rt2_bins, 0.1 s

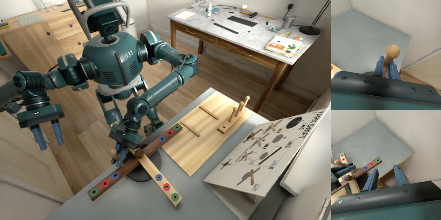R 434 -332 254, 68 -12 -72, -18 -98 -1, 43. L 550 -175 163, 43 -67 -60, -85 -53 0, 13. Base. Camera 849 -111 716, -58 27 -77, 48 88 -5

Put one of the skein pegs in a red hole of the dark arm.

0 128 128 128 128 128 128 156 123 111 127 128 128 116 254 128 128 128
